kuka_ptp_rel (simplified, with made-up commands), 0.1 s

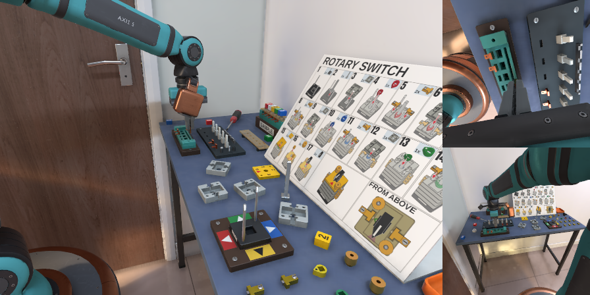R joints -31 -1 114 -1 67 115, 540 291 843, 1 -1 -100, 99 12 1, 3. Camera 487 -517 1119, 17 90 -40, 98 -19 0

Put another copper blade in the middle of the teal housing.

PTP_REL {A1 -0.32, A2 -0.31, A3 0.40, A4 0.01, A5 -0.08, A6 0.32}
GRIP(0.0)
